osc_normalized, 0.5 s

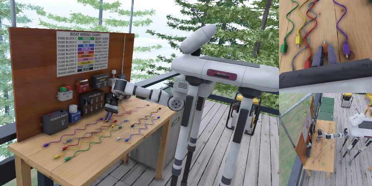R 753 19 18, -9 70 -71, 99 12 -1, 13. Base. Camera -141 1242 732, 44 -85 -30, -87 -49 11

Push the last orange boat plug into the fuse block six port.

[0.012, 0.002, 0.100, 0.001, 0.001, -0.260, 1.00, 0.000, 0.000, 0.000]
